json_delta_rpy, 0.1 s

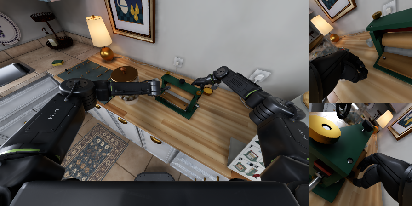R 650 -293 141, 2 2 -100, 62 79 3, 28, tips 12 19 105, 20 60 106, 6 60 106, -9 34 55, -18 33 50. L 601 -3 142, 9 -17 -98, -93 -37 -2, 10, tips 13 -27 105, 20 -52 106, 5 -49 105, -9 -36 47, -18 -35 43. Base. Head 0 52. Camera 131 -1 660, 61 0 -79, 0 -100 0

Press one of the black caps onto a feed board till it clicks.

{"right": {"position": {"x": 1.5, "y": -5.7, "z": 12.1}}, "left": {"position": {"x": 8.9, "y": -12.6, "z": 0.1}, "grip": 0.00}}
